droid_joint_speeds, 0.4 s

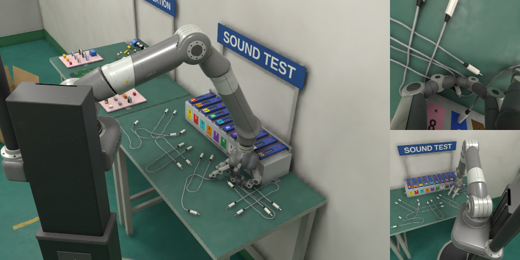R joints 66 63 -2 91 -4 31 -146, 274 -534 807, 0 0 -100, 39 92 0, 0, tips 0 -11 159, 30 125 157, 0 11 160, -30 125 157. Torso joints 889. Base. Camera -973 -443 1912, 82 7 -57, 9 -100 1

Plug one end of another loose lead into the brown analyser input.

[0.00, -0.13, 0.00, 0.07, -0.03, 0.06, -0.01, 1.00, 0.000, 0.001, -0.003, 0.000, -0.002, 0.004, 0.000, -0.005, -0.003, 0.000, -0.003, 0.004, 0.000, 0.000, 0.000, 0.000]
